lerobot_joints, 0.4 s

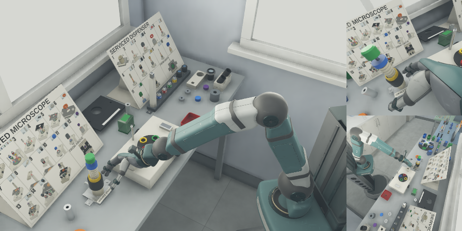R joints 17 19 112 0 85, 668 -148 940, 73 41 -55, 26 -91 -33, 82, tips 15 -3 124, 23 94 126, 6 93 126. Torso joints 489. Base. Camera 587 626 1930, -13 -72 -68, -98 17 1
{"j1.pos": 16.9, "j2.pos": 18.6, "j3.pos": 111.6, "j4.pos": -0.4, "j5.pos": 84.8, "grip.pos": 86, "thumb_x.pos": 15.1, "thumb_y.pos": -3.4, "thumb_z.pos": 124.4, "index_x.pos": 23.4, "index_y.pos": 94.4, "index_z.pos": 125.9, "middle_x.pos": 5.7, "middle_y.pos": 93.5, "middle_z.pos": 125.9, "t1.pos": 488.7, "forward.pos": 0.0, "left.pos": 0.0, "turn_left.pos": 0.0}

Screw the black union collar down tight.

{"j1.pos": 14.6, "j2.pos": 24.9, "j3.pos": 103.1, "j4.pos": 1.9, "j5.pos": 85.1, "grip.pos": 89, "thumb_x.pos": 15.1, "thumb_y.pos": -3.5, "thumb_z.pos": 124.3, "index_x.pos": 23.3, "index_y.pos": 97.0, "index_z.pos": 125.9, "middle_x.pos": 6.8, "middle_y.pos": 96.6, "middle_z.pos": 124.8, "t1.pos": 488.8, "forward.pos": 0.1, "left.pos": 0.0, "turn_left.pos": -0.1}
